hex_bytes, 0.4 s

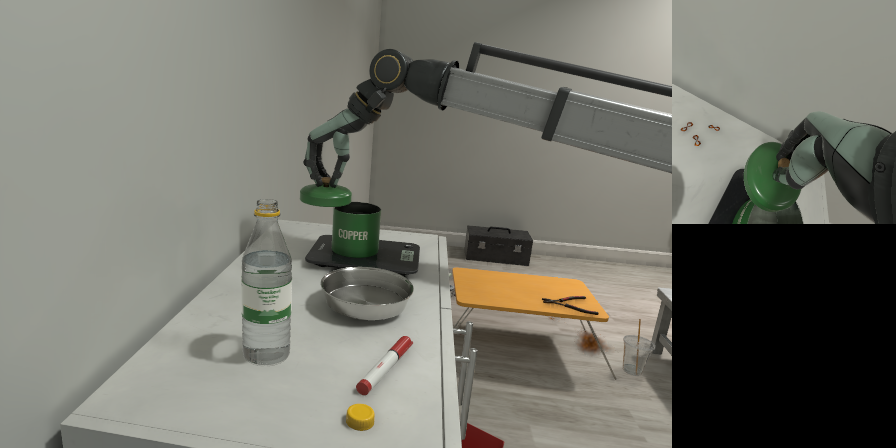R -9 203 955, 0 100 0, -95 0 30, 12, tips 15 34 125, 21 60 126, 4 62 125, -12 55 122. Camera 372, 1 29 96, 100 -4 0

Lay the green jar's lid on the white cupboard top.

A51AFDA0C8107F86C6FFF800800800800800800800800800800800800
